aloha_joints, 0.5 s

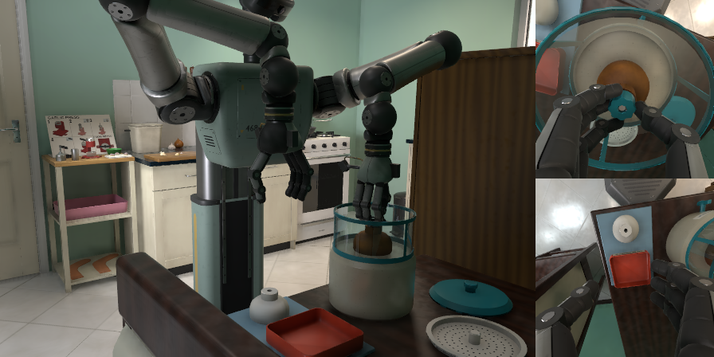R joints 132 35 -115 129 -69 26 92, 409 -146 1052, 0 0 -100, 0 100 0, 64, tips 0 -42 145, 23 40 146, 0 40 146, -23 40 146. L joints 115 29 -112 124 -70 12 111, 427 112 968, 1 0 -100, -32 95 0, 25, tips 0 19 144, 23 -12 144, 0 -24 147, -23 -7 142. Torso joints 727. Base. Camera 1180 -647 1252, -84 52 -18, 52 85 0
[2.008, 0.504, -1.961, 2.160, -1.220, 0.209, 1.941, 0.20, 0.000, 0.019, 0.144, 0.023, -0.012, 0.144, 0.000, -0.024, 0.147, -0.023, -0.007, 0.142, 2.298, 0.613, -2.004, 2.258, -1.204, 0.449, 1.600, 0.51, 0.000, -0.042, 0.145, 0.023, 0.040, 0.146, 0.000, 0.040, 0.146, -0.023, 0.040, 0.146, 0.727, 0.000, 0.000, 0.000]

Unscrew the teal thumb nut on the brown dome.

[2.002, 0.497, -1.955, 2.157, -1.230, 0.211, 2.435, 0.08, 0.000, 0.002, 0.137, 0.023, -0.010, 0.144, 0.000, -0.004, 0.141, -0.023, -0.009, 0.143, 2.297, 0.613, -2.005, 2.256, -1.204, 0.448, 1.597, 0.52, 0.000, -0.042, 0.145, 0.023, 0.041, 0.146, 0.000, 0.041, 0.146, -0.023, 0.041, 0.146, 0.728, 0.000, 0.000, 0.000]
